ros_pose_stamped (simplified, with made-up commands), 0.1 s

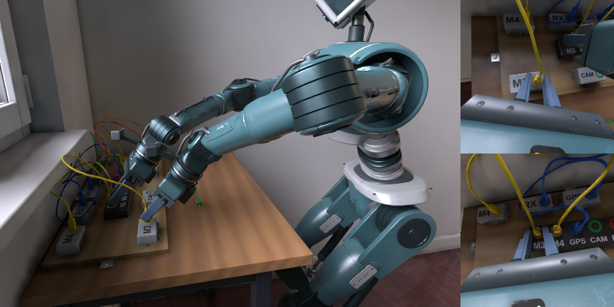R 642 172 818, 61 21 -76, 32 -95 0, 23. L 533 249 820, 64 -5 -77, -9 -100 -1, 23. Base. Camera 342 861 1155, 2 -95 -30, -100 -2 0
right_pose: {position: {x: 0.6420, y: 0.1719, z: 0.8182}, orientation: {x: -0.927, y: -0.154, z: -0.338, w: 0.057}}
right_gripper: {position: 0.0228}
left_pose: {position: {x: 0.5330, y: 0.2495, z: 0.8195}, orientation: {x: 0.939, y: -0.044, z: 0.340, w: 0.012}}
left_gripper: {position: 0.0228}
base: {forward: 0.0000, left: 0.0000, turn_left: 0.000}

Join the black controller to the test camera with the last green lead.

right_pose: {position: {x: 0.6399, y: 0.1708, z: 0.8232}, orientation: {x: -0.925, y: -0.155, z: -0.342, w: 0.056}}
left_pose: {position: {x: 0.5300, y: 0.2494, z: 0.8245}, orientation: {x: 0.939, y: -0.044, z: 0.341, w: 0.011}}
base: {forward: -0.0002, left: -0.0001, turn_left: 0.000}
